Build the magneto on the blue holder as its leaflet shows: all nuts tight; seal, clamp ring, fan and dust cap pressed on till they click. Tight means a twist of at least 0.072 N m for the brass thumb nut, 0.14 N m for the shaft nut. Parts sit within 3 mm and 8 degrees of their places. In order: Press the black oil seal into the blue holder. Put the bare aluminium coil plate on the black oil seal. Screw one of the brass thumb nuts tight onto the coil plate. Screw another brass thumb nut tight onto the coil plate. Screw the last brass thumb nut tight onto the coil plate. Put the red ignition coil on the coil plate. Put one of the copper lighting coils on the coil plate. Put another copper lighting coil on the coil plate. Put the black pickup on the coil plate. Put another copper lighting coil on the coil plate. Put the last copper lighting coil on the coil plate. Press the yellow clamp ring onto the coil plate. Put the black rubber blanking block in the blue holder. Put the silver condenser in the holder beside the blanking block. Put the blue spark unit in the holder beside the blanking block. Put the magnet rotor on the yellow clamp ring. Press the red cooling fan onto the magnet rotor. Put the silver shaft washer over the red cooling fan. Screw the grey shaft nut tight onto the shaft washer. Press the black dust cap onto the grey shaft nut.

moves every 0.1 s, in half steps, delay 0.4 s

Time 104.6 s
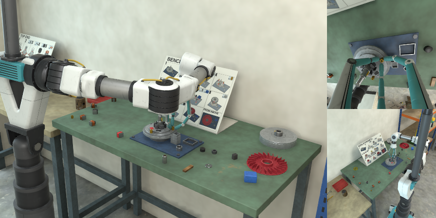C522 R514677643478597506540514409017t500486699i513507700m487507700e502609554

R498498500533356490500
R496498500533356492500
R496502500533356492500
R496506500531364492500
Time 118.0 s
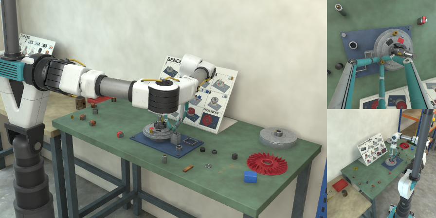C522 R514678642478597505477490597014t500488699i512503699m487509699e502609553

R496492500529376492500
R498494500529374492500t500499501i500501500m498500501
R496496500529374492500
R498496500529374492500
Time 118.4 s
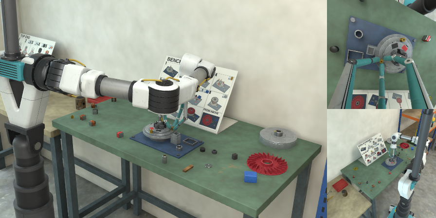C522 R514677643478597506430480568015t500487699i513506699m489508699e502609554

R498498500527376492500
R498498500526382494500
R496502500520408495500
R496504500514438497500t500499500
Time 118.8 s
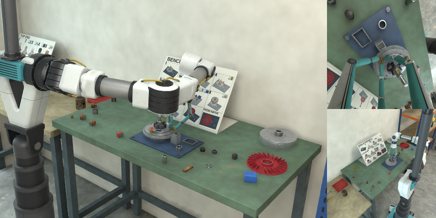C522 R514677643478597506402478499017t500486700i513507699m487508700e502609554

R496504500508468496500
R498500500504486498500
hold
hold
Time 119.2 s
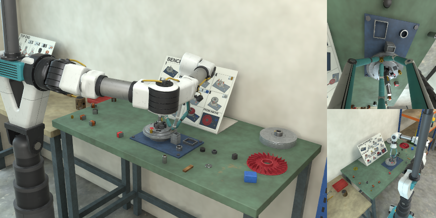C522 R514677643478597506417484447017t500486700i513507699m487508700e502610554

hold
R496496498498510500500t500504500i497499500m503498500
R496496498494526502500t500506500i496498500m505497500
R496498498486564503500t500506500i496498500
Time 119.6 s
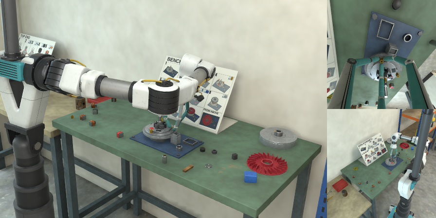C522 R514678643478597506422486438017t500485700i513507699m487508700e502610554

R496498500478600507500t500506500i496498500m505497500
R496498500471628508500t500501499i495498500m501499499
R496498498467638508500t500507497i493497497m506495497
R496500498467642508500t500512495i486494494m511491494
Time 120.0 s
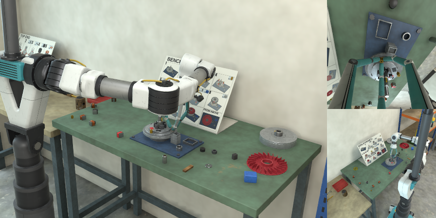C522 R514678643478597506414484451010t500489700i510505700m490506700e502610553

R496498500467642508500t500516494i482493492m517487492
R496498500467644508500t500513495i485496494m513486494
R496496500469636508500t500511497i487499496m507485496
R498496502480596505500t500511496i486500495m507482494e500496498
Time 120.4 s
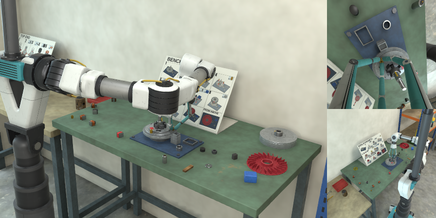C522 R514678642478597506407478528008t500490699i510503699m492508699e502610553

R498496502490552503500t500510497i488504497m504481496
Ri487506497m505481495
Rt500511496i485506496
Rt500513495i484506495m507479493
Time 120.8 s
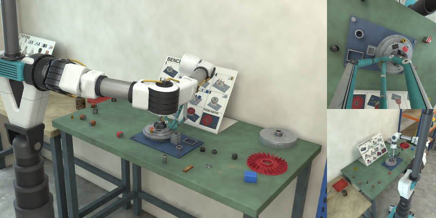C522 R514678642478597505454485588006t500491699i509499698m496510699e502610554

Rt501514495i482506495m509477493
Rt500507498i492501498m506491497
Rt500499500i501500500m501500500
Rm499500500
Rt500498500i501502500m498500500
